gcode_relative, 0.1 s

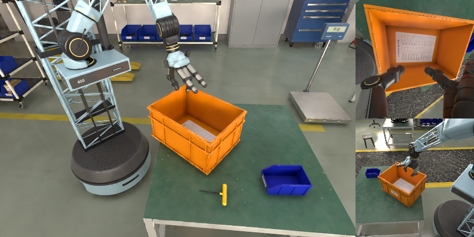R 549 305 928, 27 4 -96, 96 10 27, 50, tips 0 -38 176, 30 123 158, 0 36 178, -30 119 162. Camera 1200 -244 1441, -60 48 -64, 64 77 -3

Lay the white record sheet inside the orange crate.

G91 G1 X0.5 Y0.2 Z7.2 A-0.1 B-0.5 C0.1 S50.3
